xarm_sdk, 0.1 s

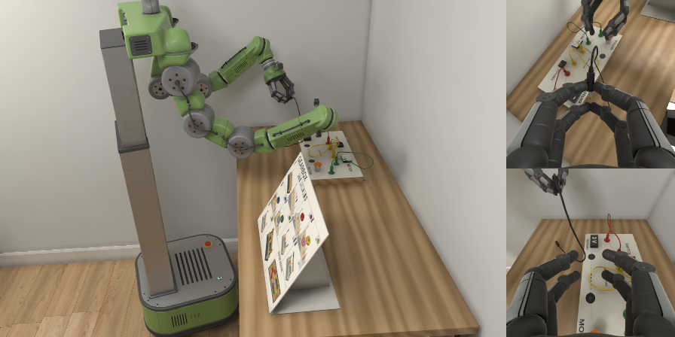R 576 -176 175, 18 82 -54, 98 -22 0, 34, tips 18 -25 146, 18 25 147, -18 25 147, -18 -25 147. L 540 17 228, 25 -59 -77, -96 -25 -13, 6, tips 18 10 146, 18 -12 146, -18 -6 146, -18 5 146. Base. Camera -102 -1689 980, 23 83 -51, 95 -30 -5
right.set_servo_cartesian([576.0, -175.6, 174.7, 179.7, -57.6, 77.8])
right.set_gripper_position(231)
right.move_thumb(18.4, -24.9, 146.4)
right.move_index(18.4, 25.3, 147.1)
right.move_middle(-18.4, 25.1, 146.9)
right.move_ring(-18.4, -24.7, 146.6)
left.set_servo_cartesian([540.2, 16.7, 228.1, -170.3, -38.6, -81.8])
left.set_gripper_position(41)
left.move_thumb(18.1, 10.2, 146.1)
left.move_index(18.4, -11.9, 146.0)
left.move_middle(-18.4, -5.5, 145.6)
left.move_ring(-18.4, 5.3, 145.8)
base.move(0.0, 0.0, 0.0)

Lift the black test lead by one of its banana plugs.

right.set_servo_cartesian([575.7, -175.6, 174.7, 181.7, -57.2, 73.1])
right.move_thumb(18.4, -25.0, 146.4)
right.move_index(18.4, 25.4, 147.0)
right.move_middle(-18.4, 25.2, 146.8)
right.move_ring(-18.4, -24.9, 146.5)
left.set_servo_cartesian([539.3, 7.2, 284.6, -169.3, -52.7, -77.0])
left.set_gripper_position(0)
left.move_thumb(18.1, -1.2, 140.9)
left.move_index(18.4, 4.3, 139.3)
left.move_middle(-18.4, 9.4, 137.9)
left.move_ring(-18.4, -10.3, 137.9)
base.move(0.2, 0.0, 0.0)
